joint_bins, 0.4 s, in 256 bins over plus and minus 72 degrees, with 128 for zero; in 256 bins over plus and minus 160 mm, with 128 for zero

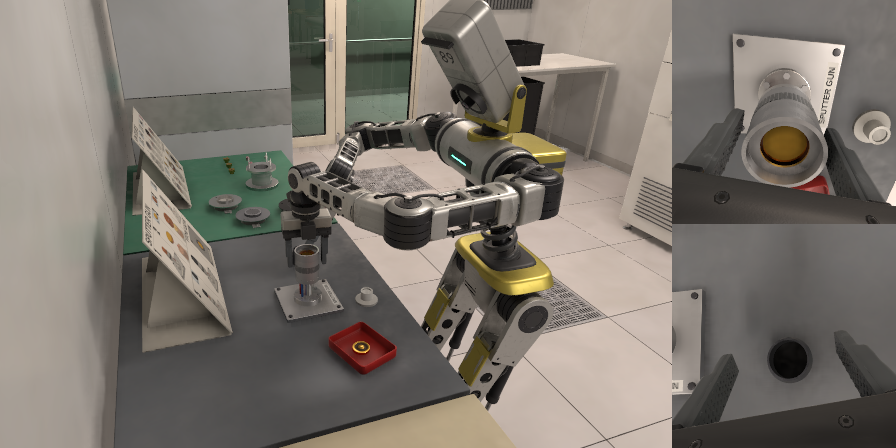R joints 66 56 -79 123 -135 70 58, 467 -177 80, 54 12 -83, 22 -98 0, 87. L joints 87 12 -87 76 -93 91 -28, 487 13 120, 0 0 -100, -100 5 0, 70. Torso joints 432. Base. Camera 680 1051 740, -22 -87 -45, -97 24 0

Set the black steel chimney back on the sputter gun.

128 128 128 128 128 128 128 202 128 128 128 128 128 128 130 69 128 128 128 128
